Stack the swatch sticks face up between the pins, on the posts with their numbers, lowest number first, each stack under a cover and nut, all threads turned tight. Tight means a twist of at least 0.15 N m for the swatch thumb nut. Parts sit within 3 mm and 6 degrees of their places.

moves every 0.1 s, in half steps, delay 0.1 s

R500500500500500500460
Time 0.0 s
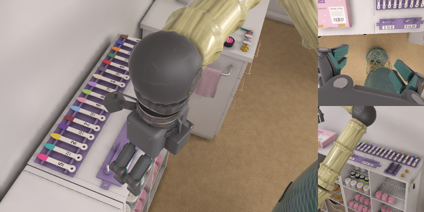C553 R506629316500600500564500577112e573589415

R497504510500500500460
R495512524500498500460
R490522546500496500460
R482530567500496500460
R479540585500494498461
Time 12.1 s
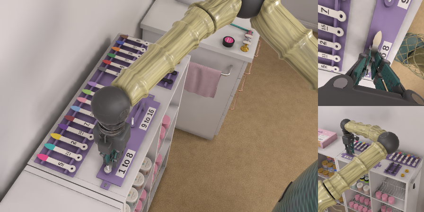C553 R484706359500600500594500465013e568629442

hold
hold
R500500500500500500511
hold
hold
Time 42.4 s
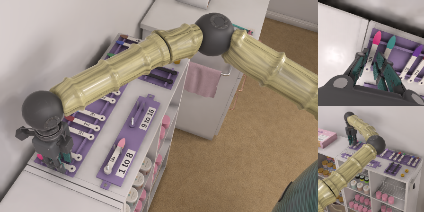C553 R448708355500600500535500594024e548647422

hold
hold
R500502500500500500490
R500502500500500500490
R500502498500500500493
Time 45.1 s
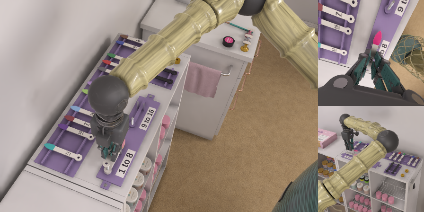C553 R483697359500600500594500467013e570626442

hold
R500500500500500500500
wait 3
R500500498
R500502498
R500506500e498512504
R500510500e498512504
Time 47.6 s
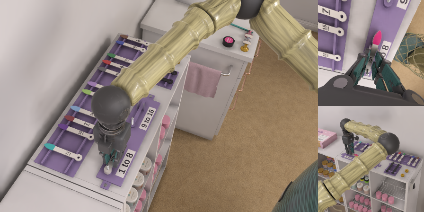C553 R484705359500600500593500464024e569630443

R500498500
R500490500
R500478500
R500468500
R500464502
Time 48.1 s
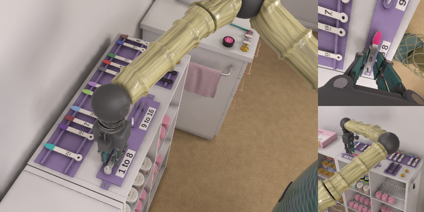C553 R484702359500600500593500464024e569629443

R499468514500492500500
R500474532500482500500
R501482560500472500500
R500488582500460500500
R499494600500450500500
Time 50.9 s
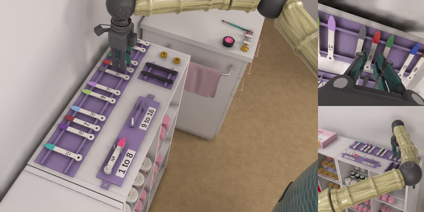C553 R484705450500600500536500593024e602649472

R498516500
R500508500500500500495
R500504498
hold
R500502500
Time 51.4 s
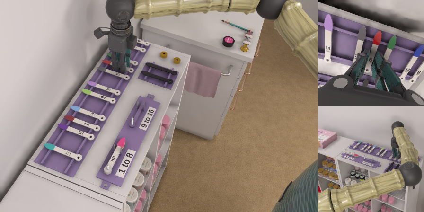C553 R483708450500600500535500594019e601650472

R500502500500500500490
R500502500500500500481
hold
hold
R500500498
R500490498
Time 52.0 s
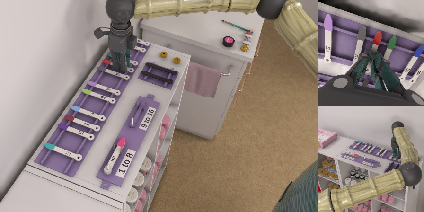C553 R483708450500600500535500594013e601651472

R500476496500502500500
R499454482500508500500
R500440464500518500500
R499446438500530500500
R500464416500542500500
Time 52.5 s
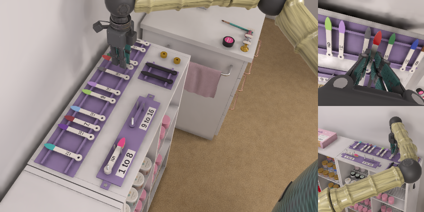C553 R483698444500600500545500589013e601646471

R501484398500550500500
R500494388500554500500e469486480
R500500384500556500500
R500500386498558500500
R502498386498558500500
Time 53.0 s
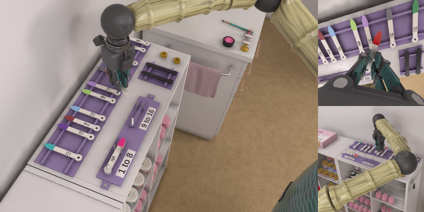C553 R483695415500600501582500558013e594639466

R502498386498558500500
R500500384500558500500
R500500384500558500500
R500500384498558500500e450480455
R500500388498556500500e452484455
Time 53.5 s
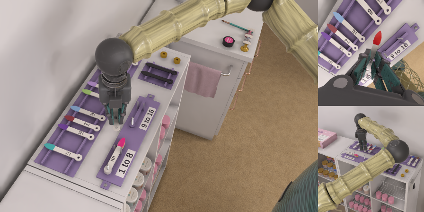C553 R484695383500600501600500506013e582632455

R501504402498550500500
R500506416498542500500
R501510440500530500500
R500510462500520500500
R501508480
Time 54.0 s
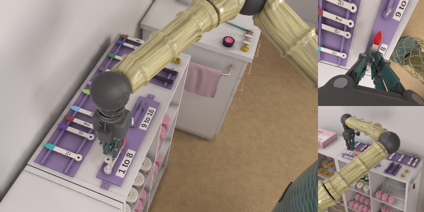C553 R484696361500600501595500468013e571627444

R500504492498504500500
hold
hold
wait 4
R500502500
R500506500
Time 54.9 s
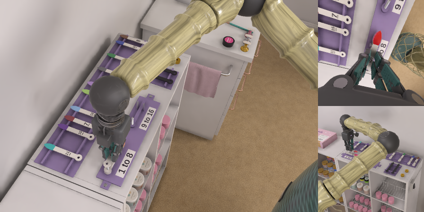C553 R484697359500600500593500464013e570627443

R502510500
R502512498
R500510498
R498510500
R500512500
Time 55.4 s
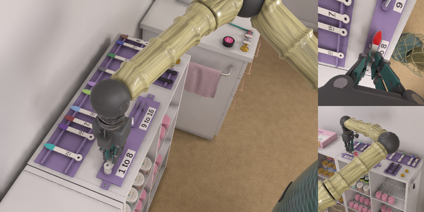C553 R484700359500600500593499464013e569629443

R500512500
R500510500
R500510500
R500510500
R500508500
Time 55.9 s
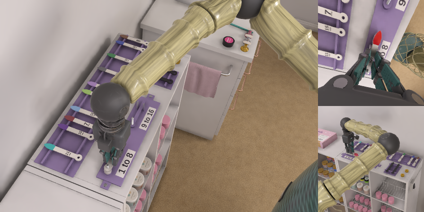C553 R484703359500600500593500464013e569630443

R500504498
hold
hold
hold
hold
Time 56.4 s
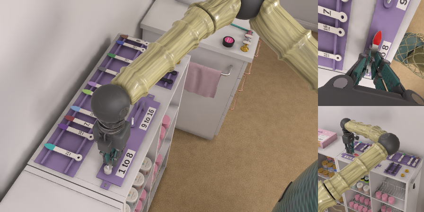C553 R484704359500600500593500464013e569630443

hold
hold
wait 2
R500500500500500500511
hold
hold
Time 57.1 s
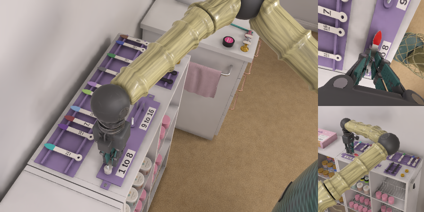C553 R484704359500600500593500464015e569630443

hold
R500494500
R500484500
R500474498
R500468498
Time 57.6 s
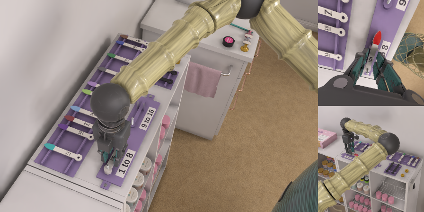C553 R484703359500600500593500464024e569630443

R496468504500494500500
R491472512500482500500
R483480521500466500500
R474486533500450500500
R468492542500436500500
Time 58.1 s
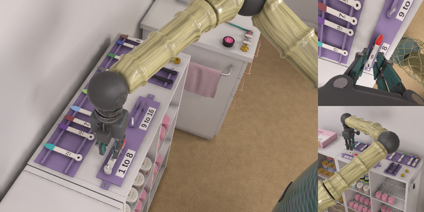C553 R482695362500600500598500478024e570628443

R463498548500426500500
R459500550500422502500
R459502550500420502500
R459502550500420500500
R459504552502420500500
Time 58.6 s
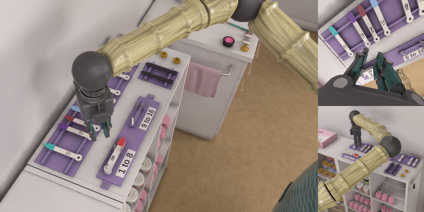C553 R472694374500600499589500545024e569635445

R462514546502426502500e492536504
R468524540500436502500e492536504
R474534533500450500500
R483540521502466500500
R491538510502478502500
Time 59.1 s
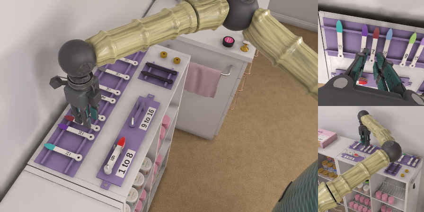C553 R462699387501600499545500589024e567644446

R496526506
R498512504500496500500
hold
R500500498
hold
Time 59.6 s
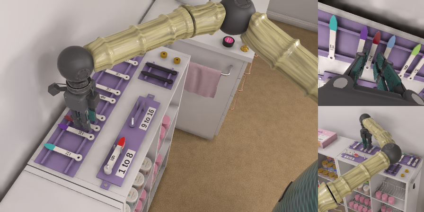C553 R461705388500600500535500594024e566647446

hold
hold
R500508500500502500500
R502516500
R502514500
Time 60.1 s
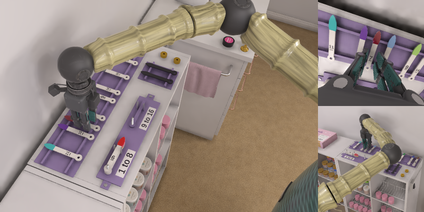C553 R461706388500600500536500593024e566647446

R500508498500500500495
R500504498
hold
R500502500
R500502500500500500481
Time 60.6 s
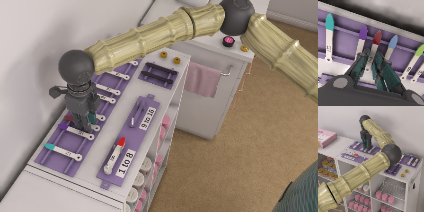C553 R461708388500600500536500593019e566648446

hold
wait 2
R500500500
R500490500
R500476498500502502500
R507454490500512500500
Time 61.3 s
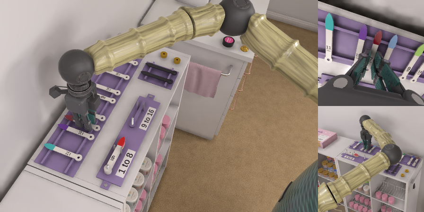C553 R461707388500600500536500593013e566648446

R513440483500524500500
R522446471500542500500
R530466462500558500500
R534484456500570498500e506478498
R539494452500576498500e504482498
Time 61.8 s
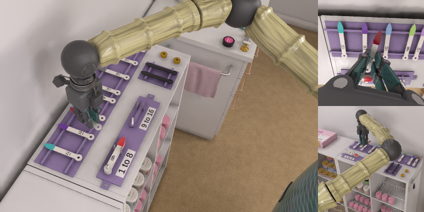C553 R466695382499600500563500578013e568639446

R541498448500578500500
R541498448500578500500
R541502448498580500500
R539502450498578500500
R534504456500570498500
